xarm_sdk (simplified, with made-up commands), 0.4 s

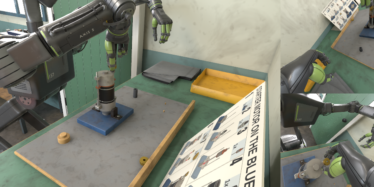R 432 -140 205, -1 0 -100, -41 91 1, 27, tips 15 26 124, 23 68 125, 6 69 125, -10 41 64, -22 40 58. L 529 211 239, 0 0 -100, -76 65 0, 33, tips 15 -23 125, 24 -70 125, 6 -71 125, -10 -40 66, -22 -39 59. Base. Camera 678 -728 427, -21 87 -46, 96 26 5
right.set_servo_cartesian([432.1, -140.0, 204.7, 179.7, -0.6, -155.6])
right.set_gripper_position(242)
right.move_thumb(15.3, 26.0, 123.7)
right.move_index(23.4, 68.0, 125.0)
right.move_middle(6.2, 68.6, 125.1)
right.move_ring(-9.8, 40.7, 64.5)
right.move_little(-21.7, 39.6, 58.3)
left.set_servo_cartesian([528.7, 210.6, 239.3, 179.8, 0.1, -130.6])
left.set_gripper_position(288)
left.move_thumb(15.1, -23.0, 124.5)
left.move_index(23.8, -70.1, 125.3)
left.move_middle(6.4, -70.9, 125.4)
left.move_ring(-9.8, -40.2, 65.8)
left.move_little(-21.6, -39.3, 59.3)
base.move(0.0, 0.0, 0.0)

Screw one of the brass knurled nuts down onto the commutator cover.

right.set_servo_cartesian([432.7, -139.9, 207.0, 180.1, 0.2, -157.3])
right.set_gripper_position(189)
right.move_thumb(15.4, 29.2, 123.7)
right.move_index(23.4, 62.5, 125.0)
right.move_middle(6.3, 68.3, 125.0)
right.move_ring(-9.9, 40.1, 65.6)
right.move_little(-20.6, 38.6, 59.2)
left.set_servo_cartesian([528.9, 210.6, 239.3, 179.8, 0.2, -130.6])
left.set_gripper_position(286)
left.move_thumb(15.2, -23.1, 124.5)
left.move_index(23.6, -70.4, 125.3)
left.move_middle(6.4, -71.2, 125.7)
left.move_ring(-9.8, -40.8, 64.9)
left.move_little(-21.2, -39.4, 58.5)
